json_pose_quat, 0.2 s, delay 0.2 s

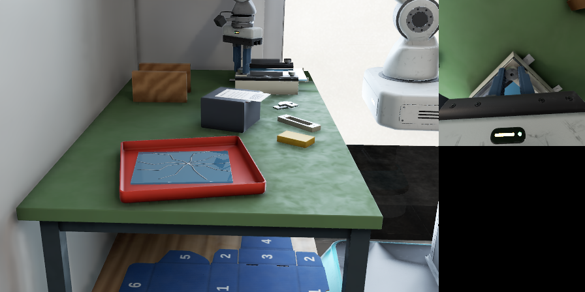R 527 -49 75, 0 0 -100, 79 -61 0, 22. Base. Camera 435 1506 402, 9 -93 -34, -99 -10 0
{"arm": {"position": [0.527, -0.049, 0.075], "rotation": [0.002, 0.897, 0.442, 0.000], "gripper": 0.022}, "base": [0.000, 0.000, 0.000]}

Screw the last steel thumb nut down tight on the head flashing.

{"arm": {"position": [0.526, -0.049, 0.076], "rotation": [-0.003, 0.997, 0.080, -0.005], "gripper": 0.037}}
